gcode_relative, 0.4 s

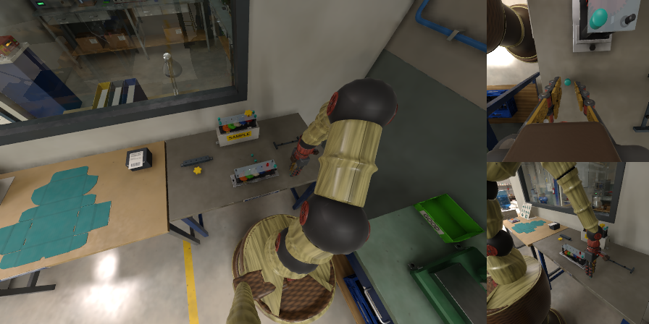R 404 -259 51, 0 0 -100, 100 -3 0, 30. Base. Camera 42 167 892, 51 -16 -84, -31 -95 0

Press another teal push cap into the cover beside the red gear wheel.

G91 G1 X0.7 Y-1.5 Z-27.8
